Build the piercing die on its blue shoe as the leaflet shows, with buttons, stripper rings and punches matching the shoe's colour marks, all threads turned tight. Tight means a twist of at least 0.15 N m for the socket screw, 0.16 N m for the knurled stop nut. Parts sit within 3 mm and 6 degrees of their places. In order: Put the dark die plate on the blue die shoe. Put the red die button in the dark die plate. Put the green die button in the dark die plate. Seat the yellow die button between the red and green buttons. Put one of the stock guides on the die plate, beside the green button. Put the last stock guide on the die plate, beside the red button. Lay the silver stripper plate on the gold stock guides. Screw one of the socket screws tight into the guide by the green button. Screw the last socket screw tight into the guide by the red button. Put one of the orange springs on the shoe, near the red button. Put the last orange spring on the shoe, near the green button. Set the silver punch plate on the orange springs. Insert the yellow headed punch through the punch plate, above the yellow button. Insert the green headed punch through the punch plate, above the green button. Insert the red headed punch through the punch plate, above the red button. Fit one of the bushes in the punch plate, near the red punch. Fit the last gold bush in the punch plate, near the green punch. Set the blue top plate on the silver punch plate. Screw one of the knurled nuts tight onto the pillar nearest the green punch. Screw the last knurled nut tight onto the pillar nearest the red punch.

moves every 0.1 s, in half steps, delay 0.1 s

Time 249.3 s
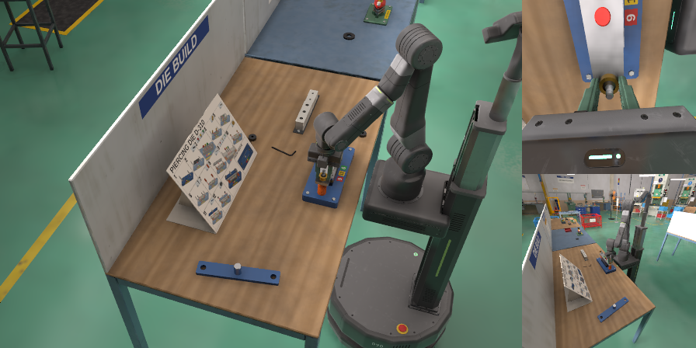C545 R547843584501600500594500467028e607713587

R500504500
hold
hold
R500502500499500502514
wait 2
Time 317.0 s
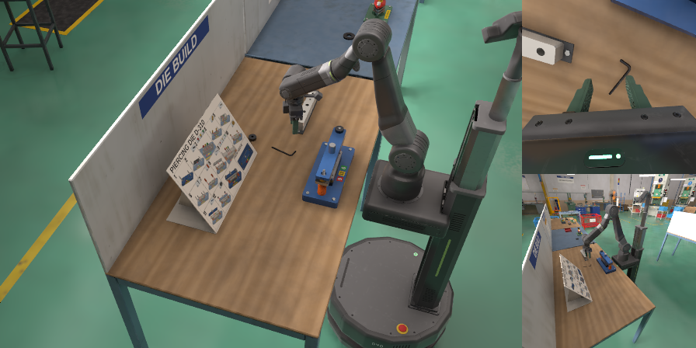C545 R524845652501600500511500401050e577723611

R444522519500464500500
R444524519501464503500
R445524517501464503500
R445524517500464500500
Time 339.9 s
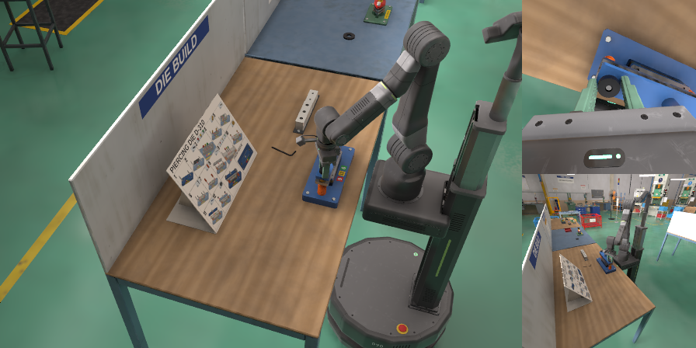C545 R547836583500600500486499599031e613713589

hold
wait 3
R500500500500548500500
R500500500500594500500
R500500500500608500500
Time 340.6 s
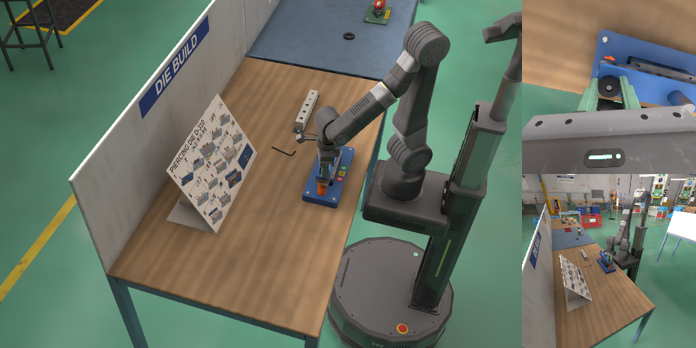C545 R547836583500600501511499599031e613713589

R500500500500610500500
R500500500500612500500
R500500500500610500500
R498500499500610500500
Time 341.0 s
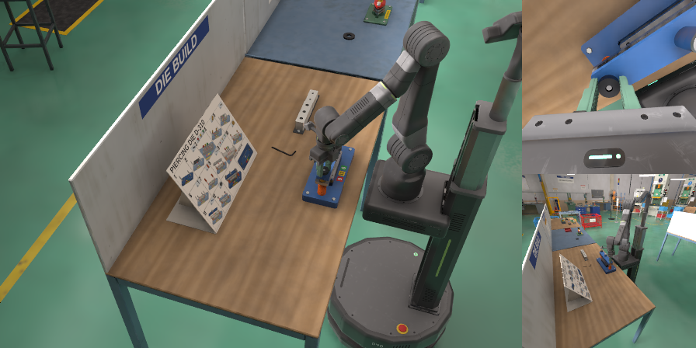C545 R547836584500600500586499550031e612713589

R498500499500612500500
R498500499500612500500
R498500499502610501500
R498500499502610501500
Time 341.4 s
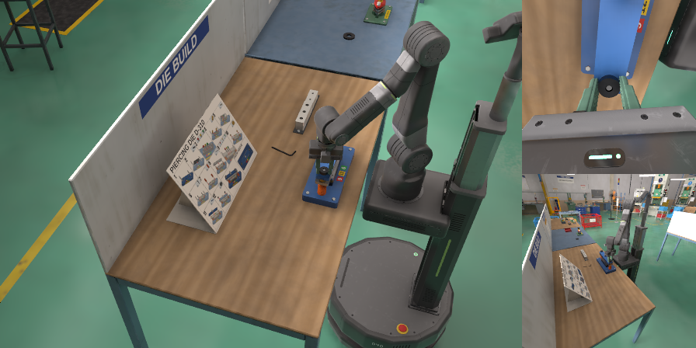C545 R548836584500600500598500479031e612713589

R497500498499610502500
R497498498499610502500
R497498498500610500500
R497498498501612503500
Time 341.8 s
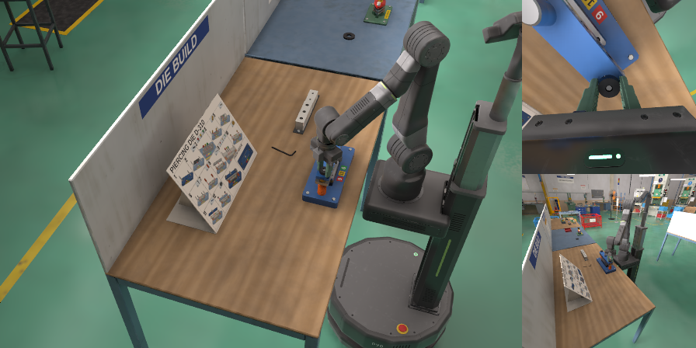C545 R548836584501600500551500414031e612713589

R496498500501612503500
R496498500502610501500
R496498500502610501500
R496498500501610503500
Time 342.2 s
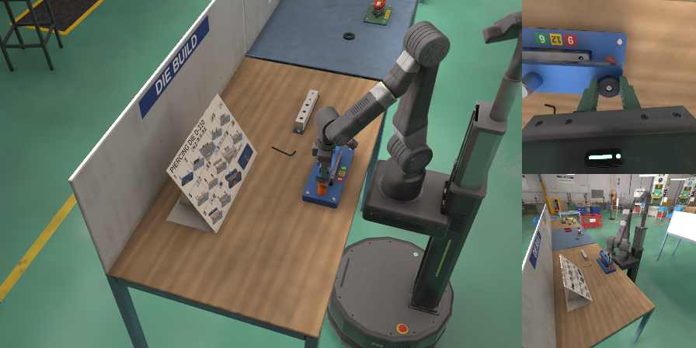C545 R548836583501600500470500405031e612713589

R496498500501610503500
R497498501502610501500
R497498501502612501500
R497498501502612501500
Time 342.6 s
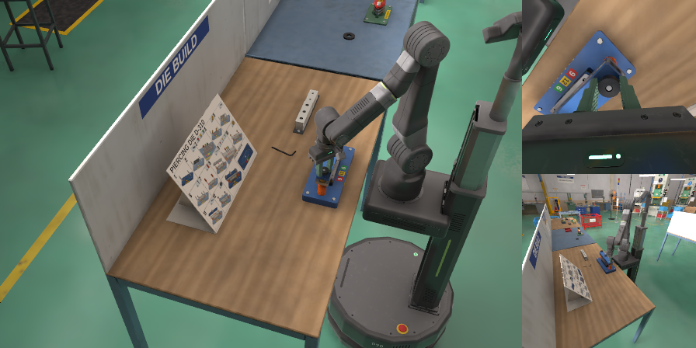C545 R548837583500600500409500459031e612713589

R497498501500610500500
R497498501500610500500
R499498502502610501500
R499498502502610501500
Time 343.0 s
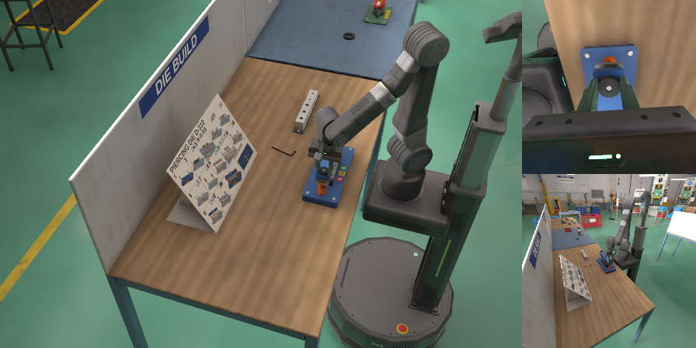C545 R547837583500600500413500549031e612713589

R499498502500604500511
R499498502500566500500
hold
hold
